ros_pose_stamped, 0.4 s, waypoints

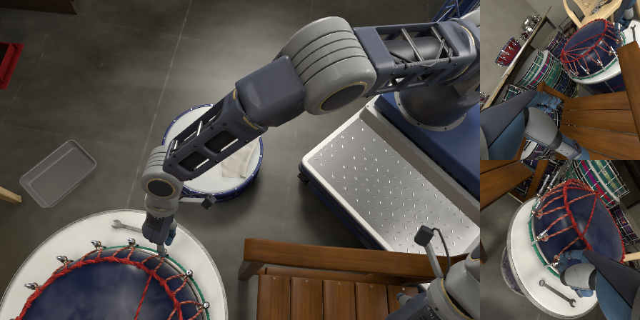R 807 -308 520, -23 -10 -97, 90 37 -25, 0, tips 27 65 79, 24 96 101, 5 34 54, -8 31 50. L 633 79 688, 0 0 -100, -100 0 0, 81, tips 13 10 103, 18 -89 104, 3 -89 105, -11 -90 102. Camera 823 -110 1306, -29 -26 -92, -76 65 5
right_pose: {position: {x: 0.8066, y: -0.3084, z: 0.5199}, orientation: {x: -0.553, y: -0.824, z: 0.105, w: 0.068}}
right_gripper: {position: 0.0000}
right_thumb: {thumb_x: 0.0273, thumb_y: 0.0655, thumb_z: 0.0793}
right_index: {index_x: 0.0244, index_y: 0.0962, index_z: 0.1008}
right_middle: {middle_x: 0.0046, middle_y: 0.0336, middle_z: 0.0539}
right_ring: {ring_x: -0.0084, ring_y: 0.0314, ring_z: 0.0497}
left_pose: {position: {x: 0.6328, y: 0.0790, z: 0.6877}, orientation: {x: 0.707, y: -0.707, z: -0.001, w: 0.001}}
left_gripper: {position: 0.0806}
left_thumb: {thumb_x: 0.0126, thumb_y: 0.0103, thumb_z: 0.1033}
left_index: {index_x: 0.0178, index_y: -0.0890, index_z: 0.1043}
left_middle: {middle_x: 0.0034, middle_y: -0.0895, middle_z: 0.1053}
left_ring: {ring_x: -0.0106, ring_y: -0.0901, ring_z: 0.1021}

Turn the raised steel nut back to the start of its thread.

right_pose: {position: {x: 0.7964, y: -0.3173, z: 0.5203}, orientation: {x: -0.556, y: -0.822, z: 0.100, w: 0.069}}
right_thumb: {thumb_x: 0.0280, thumb_y: 0.0662, thumb_z: 0.0794}
right_index: {index_x: 0.0254, index_y: 0.0922, index_z: 0.1018}
right_middle: {middle_x: 0.0046, middle_y: 0.0336, middle_z: 0.0538}
right_ring: {ring_x: -0.0084, ring_y: 0.0314, ring_z: 0.0500}
left_pose: {position: {x: 0.6331, y: 0.0787, z: 0.6876}, orientation: {x: 0.707, y: -0.707, z: -0.001, w: 0.000}}
